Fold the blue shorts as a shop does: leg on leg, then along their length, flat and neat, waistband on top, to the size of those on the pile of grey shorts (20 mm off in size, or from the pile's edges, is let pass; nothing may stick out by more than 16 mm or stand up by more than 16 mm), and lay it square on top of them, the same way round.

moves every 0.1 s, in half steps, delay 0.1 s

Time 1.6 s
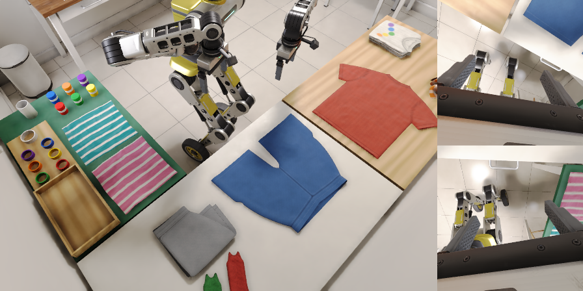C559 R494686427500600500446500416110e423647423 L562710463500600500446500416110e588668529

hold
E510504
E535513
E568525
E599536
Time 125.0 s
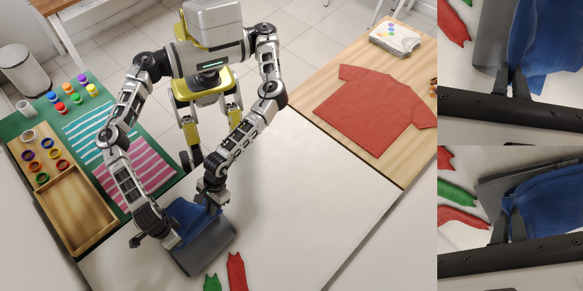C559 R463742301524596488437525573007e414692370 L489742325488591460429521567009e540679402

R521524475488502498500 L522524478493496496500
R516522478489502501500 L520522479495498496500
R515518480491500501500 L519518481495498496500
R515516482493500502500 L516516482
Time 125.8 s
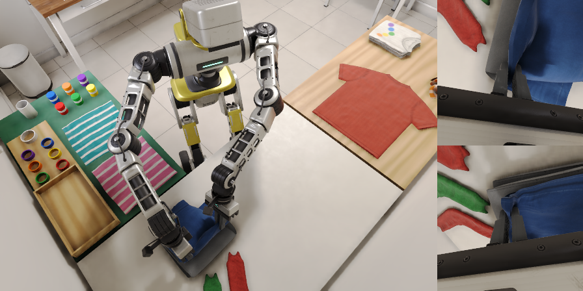C559 R471750293524595478437532571007e423695369 L496750317492589454428527564009e538686402

R501502496497500501500
hold
hold
hold
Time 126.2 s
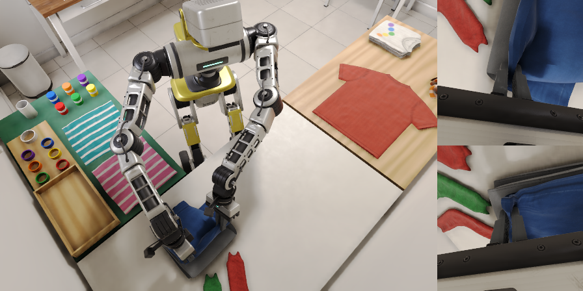C559 R471750293523594477437533570007e423695368 L496751317492589454428527564009e538686402

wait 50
R499500496 L503500497
R500500494 L504500495498500499500
R503500492 L506500494
R505500491496502501500 L509500492497498497500
R506500489494502500500 L507500492
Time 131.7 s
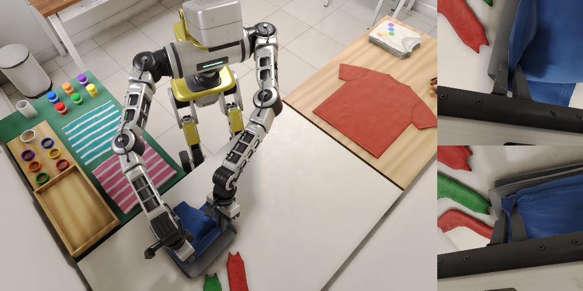C559 R471751292523595477437533571007e425695368 L497751316492588454428527564009e538686402

R506500489 L508500490
R506502489496500499500 L509500491498498499500
R506500489 L509500492496498499500
R503500492 L506500494
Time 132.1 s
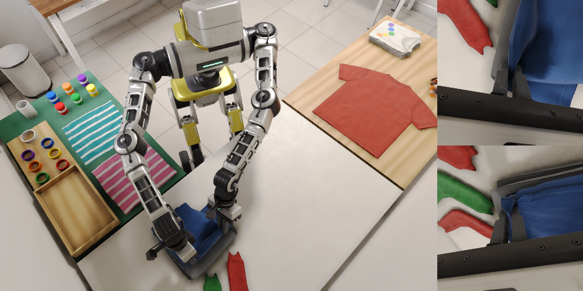C559 R473751290524594474437535570007e427695368 L499751314494588452428529563009e536687402

R503500492 L506500494
R500500494496500501500
hold
hold
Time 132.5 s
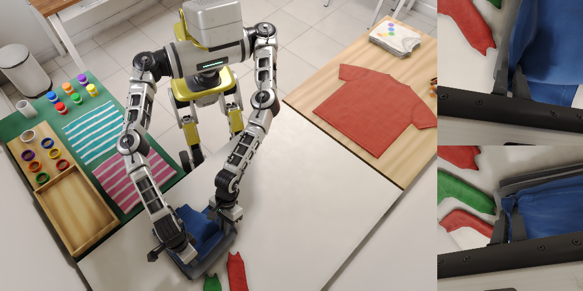C559 R474751289524593473437536569007e428695368 L499751313494587451428530562009e536688402

R499500497500502500500
hold
hold
hold
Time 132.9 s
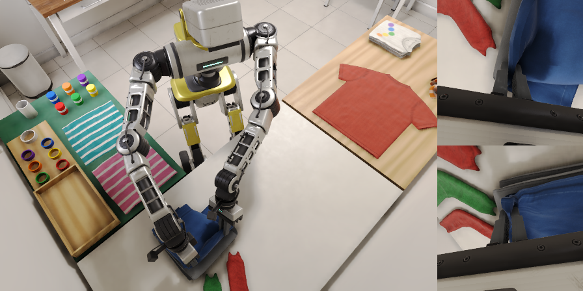C559 R474751289524593473438536570007e428695368 L499751313494587451428530562009e536688402

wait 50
R500500500
R500500500498500499518 L501500498498498499516
R501500498 L501498496
R503498497500500500527 L501496496500500500529
R505492497 L501492498
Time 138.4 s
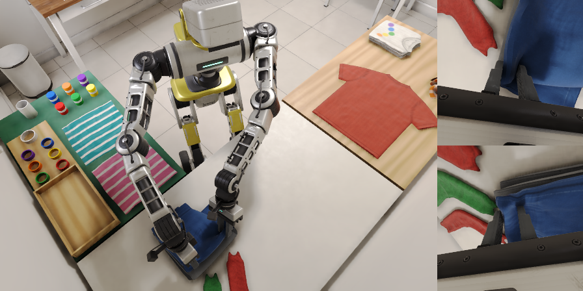C559 R474751289524593473438536569040e428695368 L500751313495587451427531561040e536688402

R504488499500500500526 L498490499500500500525
R500486500 L500486500
R498486499500500500504 L500486500500500500505e501486498
R500486500 L501486498e498486499
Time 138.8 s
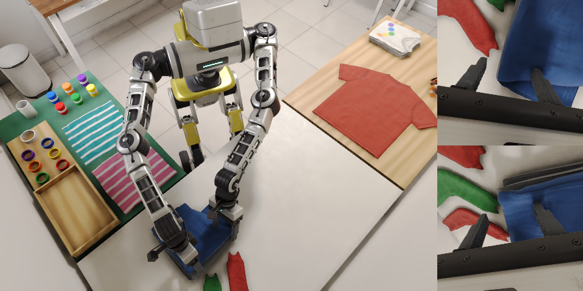C559 R474748288524593473438536569079e428694368 L500748312495587451427530562080e536686402

R502488501 L498488499
L500494500
R500498500
hold
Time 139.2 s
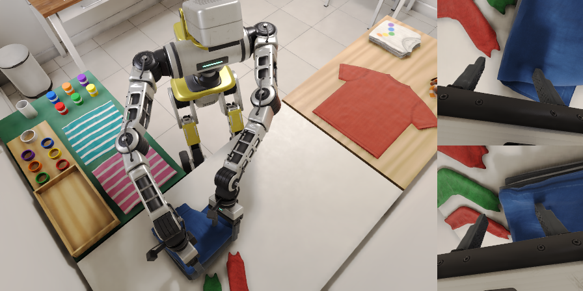C559 R474746289524593473438536569079e428693368 L500747312495587451427530562080e536685402

hold
R500492500 L500492500
R500484500500500500486 L500484500500500500485
R500478500 L500478500
R500480500500500500475 L500480500500500500460
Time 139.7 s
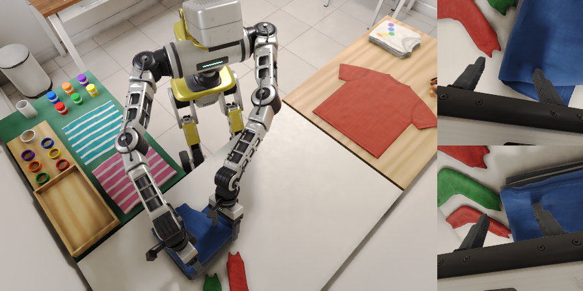C559 R474744289524593473438536569065e428691367 L500744312495587451427530562067e536683402

R496488499497500497500 L501488503497500501500
R493496496496500494476 L504496506497500503476
R489502494494500494500 L507498504497500503500
R491502495494500494490 L505500504497498503490
